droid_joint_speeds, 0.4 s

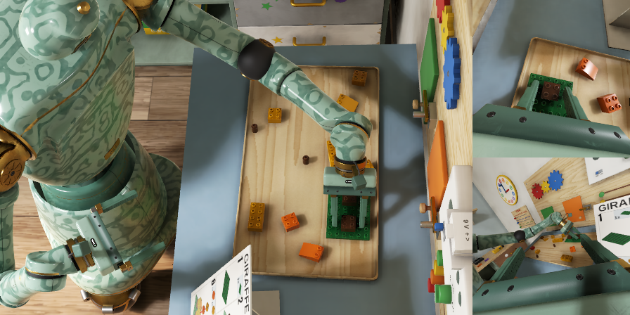R joints 18 30 20 142 -106 77 -38, 443 -178 979, 48 88 -7, 86 -48 -17, 110. L joints 77 14 -41 49 -135 82 -72, 741 110 750, 28 -54 -79, -90 -44 -1, 48. Torso joints 166. Base. Camera 1046 -554 2356, -33 37 -87, 84 53 -10

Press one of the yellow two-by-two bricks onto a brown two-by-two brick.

[0.00, 0.00, 0.00, 0.00, 0.00, 0.00, 0.00, 0.00, 0.04, 0.23, -0.02, 0.38, -0.01, 0.20, 0.22, 0.53, 0.000, 0.000, 0.000, 0.000]
